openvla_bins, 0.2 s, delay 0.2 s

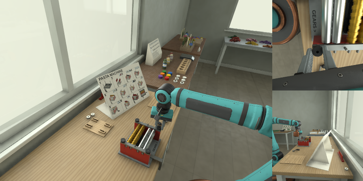R 130 204 876, -6 84 53, -97 -17 17, 24. Base. Camera 740, 6 -85 -53

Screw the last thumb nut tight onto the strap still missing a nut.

128 128 128 122 198 172 0 128 128 128
